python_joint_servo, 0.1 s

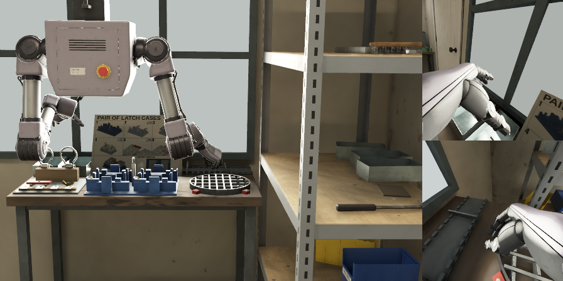R joints -17 15 105 -22 -64 117, 403 -428 66, 56 12 -82, -1 -99 -14, 12, tips 15 33 125, 22 60 125, 5 60 126, -11 40 66, -27 38 59. L joints -19 -1 140 157 55 -105, 450 199 256, 75 -24 -61, -46 -86 -22, 96, tips 15 12 123, 26 -105 124, 5 -106 125, -16 -106 122, -40 -102 103. Torso joints 543. Base. Camera -1845 -381 589, 98 -2 -18, -2 -100 1
right.servo_j([-0.301, 0.254, 1.838, -0.389, -1.118, 2.046])
right.gripper.move(0.012)
right.move_thumb(0.015, 0.033, 0.125)
right.move_index(0.022, 0.060, 0.125)
right.move_middle(0.005, 0.060, 0.126)
right.move_ring(-0.011, 0.040, 0.066)
right.move_little(-0.027, 0.038, 0.059)
left.servo_j([-0.338, -0.013, 2.443, 2.734, 0.956, -1.833])
left.gripper.move(0.096)
left.move_thumb(0.015, 0.012, 0.123)
left.move_index(0.026, -0.105, 0.124)
left.move_middle(0.005, -0.106, 0.125)
left.move_ring(-0.016, -0.106, 0.122)
left.move_little(-0.040, -0.102, 0.103)
torso.move(0.543)
base.move(0.000, 0.000, 0.000)

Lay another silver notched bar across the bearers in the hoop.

right.servo_j([-0.159, 0.171, 1.764, -0.361, -1.144, 1.971])
right.move_thumb(0.015, 0.034, 0.124)
right.move_middle(0.005, 0.060, 0.125)
right.move_ring(-0.012, 0.040, 0.065)
left.servo_j([-0.337, -0.011, 2.442, 2.737, 0.956, -1.833])
